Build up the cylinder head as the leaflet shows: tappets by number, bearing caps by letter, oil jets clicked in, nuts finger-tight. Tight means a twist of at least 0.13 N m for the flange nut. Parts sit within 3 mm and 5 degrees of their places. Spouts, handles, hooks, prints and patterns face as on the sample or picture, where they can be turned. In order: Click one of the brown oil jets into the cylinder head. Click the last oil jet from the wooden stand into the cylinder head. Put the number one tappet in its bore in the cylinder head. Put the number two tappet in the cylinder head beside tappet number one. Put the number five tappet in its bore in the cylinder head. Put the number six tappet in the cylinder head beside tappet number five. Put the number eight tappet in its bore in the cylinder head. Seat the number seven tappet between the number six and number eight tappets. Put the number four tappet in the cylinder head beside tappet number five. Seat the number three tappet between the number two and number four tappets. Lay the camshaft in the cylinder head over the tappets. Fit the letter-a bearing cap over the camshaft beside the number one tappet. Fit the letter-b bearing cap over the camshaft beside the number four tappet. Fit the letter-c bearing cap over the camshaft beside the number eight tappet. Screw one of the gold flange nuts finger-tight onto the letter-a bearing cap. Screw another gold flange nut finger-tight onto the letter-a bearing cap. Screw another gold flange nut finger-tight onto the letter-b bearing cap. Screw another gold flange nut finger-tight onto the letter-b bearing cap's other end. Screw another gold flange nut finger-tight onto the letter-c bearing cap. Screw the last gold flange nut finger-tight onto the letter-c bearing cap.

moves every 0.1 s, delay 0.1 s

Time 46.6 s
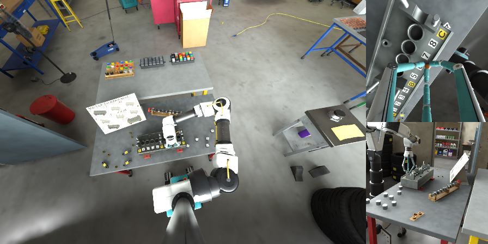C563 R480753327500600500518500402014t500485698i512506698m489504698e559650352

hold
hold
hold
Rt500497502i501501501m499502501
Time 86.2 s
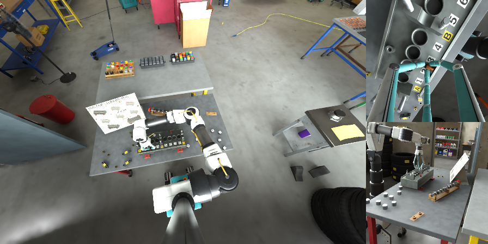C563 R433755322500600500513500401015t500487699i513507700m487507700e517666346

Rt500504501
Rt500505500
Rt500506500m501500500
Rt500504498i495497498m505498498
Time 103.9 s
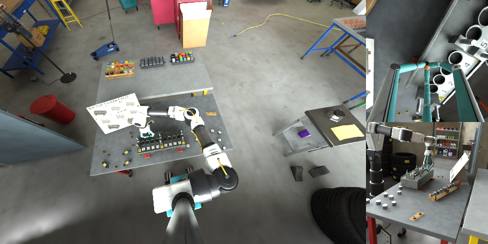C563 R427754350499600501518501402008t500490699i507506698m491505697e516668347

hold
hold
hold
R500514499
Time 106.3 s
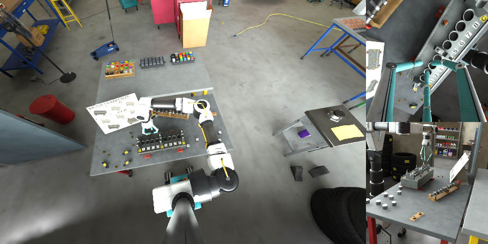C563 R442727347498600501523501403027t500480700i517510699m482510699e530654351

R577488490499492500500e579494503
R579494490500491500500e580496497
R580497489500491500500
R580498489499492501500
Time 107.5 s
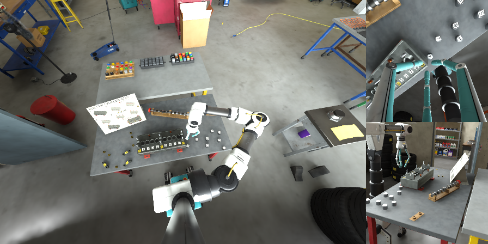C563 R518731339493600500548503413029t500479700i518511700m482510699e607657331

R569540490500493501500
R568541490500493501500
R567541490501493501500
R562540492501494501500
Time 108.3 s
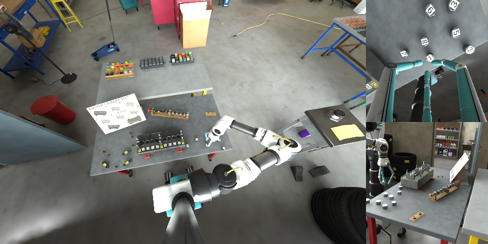C563 R558758335491600499560504420029t500479700i518511700m482510699e635659293

R505527498
R500520499
R498514499
R498507499
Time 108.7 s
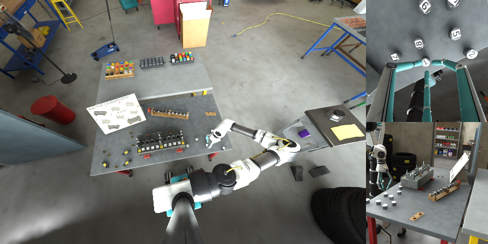C563 R560767334491600499561504421029t500479700i518511700m482510699e636660292

hold
hold
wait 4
R499500499t500494500i505502500m495503500
R498503499t500491500i508504500m492505500
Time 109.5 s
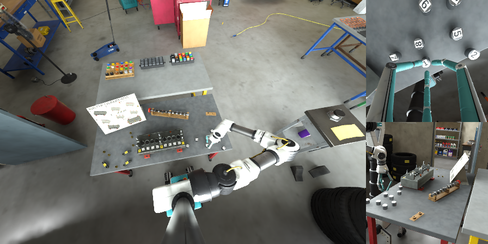C563 R560769334491600499561504421029t500479700i518511700m482510699e635660293

R497510498500499500500t500492500
R496516497
R496521497500498500500
R496521497
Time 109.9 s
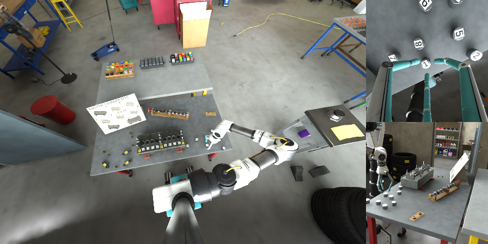C563 R560772334491600499562504422046t500470700i526515700m475515699e635661294

R497517498
R498511498
R498505499
hold
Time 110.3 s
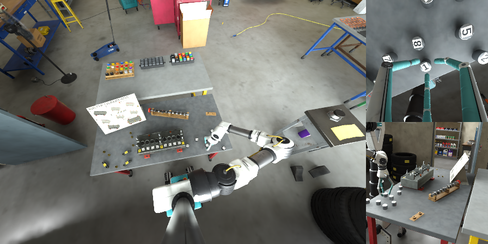C563 R559778334491600498563504422047t500470700i526515700m474515699e633664296

R499500499
hold
hold
Rt500506500i495498500m504498500
hold
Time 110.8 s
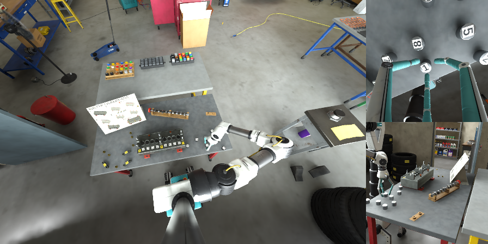C563 R559779334491600499563504422047t500470700i526515700m474515699e633664297

Rt500506500i496497500m504498500
Rt500506500i496497500m503497500
Rt500506500i496497500m503497500
Rt500501500i496498500m503497500
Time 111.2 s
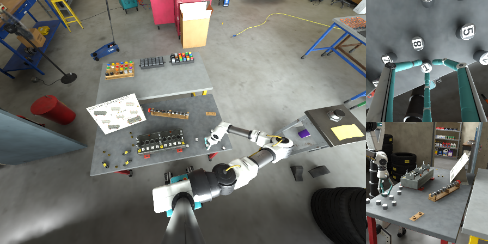C563 R559779334491600499563504422033t500479700i520511700m479513699e633664297

Ri496498500m499500500
R499499499501499500500i496498500
Rt500503499i498499499m502499499
Rt500509497i491495497m511494497
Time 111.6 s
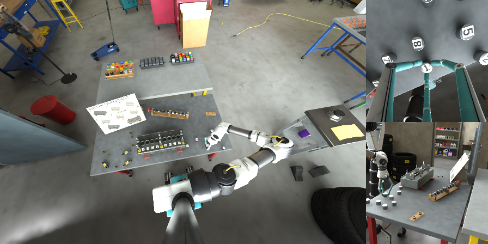C563 R559779334491600499563505423031t500478700i516509700m478512700e633664297

Rt500514496i486492494m517490495
Rt500513496i484491494m517490495
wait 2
R499498499m517490494
R499497499500501500500t500513496i484491494m517489494
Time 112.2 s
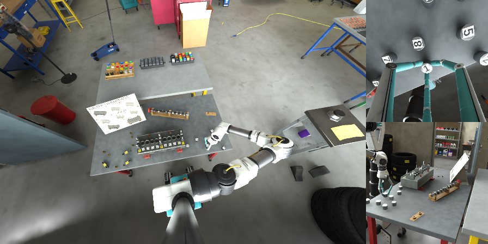C563 R559779334491600499563505423027t500481699i515509699m480512699e633664297

R500492499
R500486499i483491494m518489494
R498477499i482490493m519488493
R492469499t500514496
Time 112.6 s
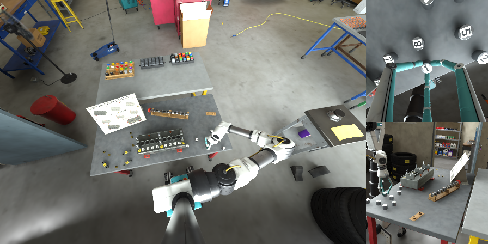C563 R559776334491600499563505422027t500481699i515509699m480512699e634663296

R482462499t500516495i480489492m522487492
R469458499t500517494i478488491m524486491
R455456498
R443455498
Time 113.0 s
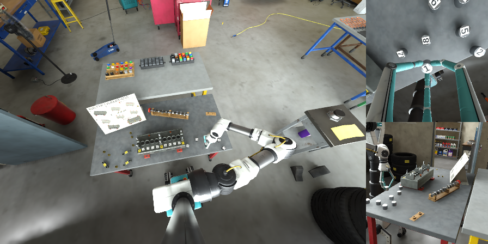C563 R553764334491600500563505422027t500482698i515509699m480512699e634662296

R435455498t500516495e470504550
R431455498
R430455498
R430455497500499500500
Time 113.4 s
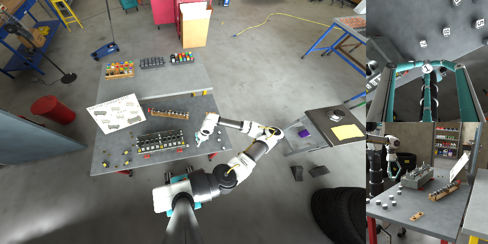C563 R532750334491600499563505422027t500482698i515509699m480512699e625664311

R429456497
R428459497e439493554
R426465498e432491551
R424471498e428491546
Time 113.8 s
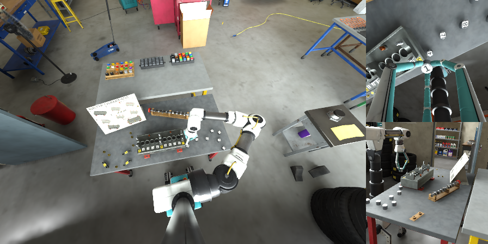C563 R509736333491600499563505423027t500482698i515509699m480512699e606663332

R422479497e424494540
R420485497500499500500
R418490497
R418493497
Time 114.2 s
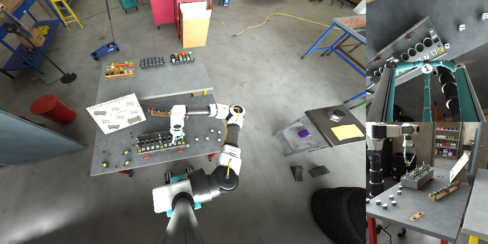C563 R484729333492600499564504423027t500482698i515509699m480512699e580660347

R418496498
R418500497
R418505497t500515496i477489491
R419510497
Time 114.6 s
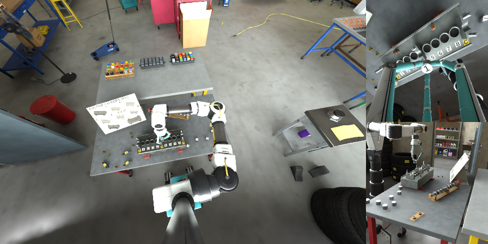C563 R457728332492600499564504423027t500482698i515509699m480512699e552660352

R420514498
R423518498
R430523498501499501500
R440527498
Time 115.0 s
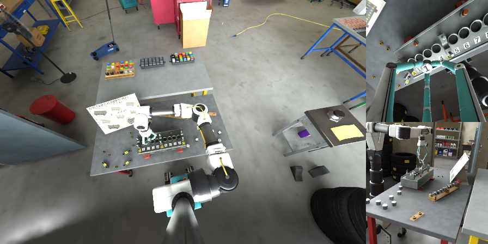C563 R432734332492600498564504423027t500482699i514509699m480512699e527663350

R455529498
R470527499
R484522499
R493516499
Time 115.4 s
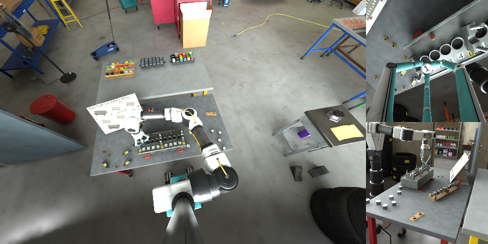C563 R418743332492600499565504424027t500482699i514509699m480512699e512667345

hold
hold
hold
hold
